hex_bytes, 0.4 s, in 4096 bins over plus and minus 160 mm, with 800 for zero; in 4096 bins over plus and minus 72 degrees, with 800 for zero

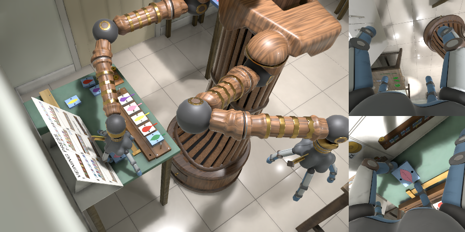R -188 1360 694, -5 100 5, 71 0 71, 75, tips 0 -48 179, 144 0 159, 0 47 179, -146 0 157. L 514 1039 483, 0 100 0, -95 0 32, 195, tips 0 110 179, 110 0 179, 0 -110 179, -110 0 179. Camera 1383, 5 83 56, 100 -6 0

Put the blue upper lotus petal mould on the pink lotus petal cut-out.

7FA806824800800800A038008208008008008008007E6800800800800800800800800800800000800800800800800800800800800800800800
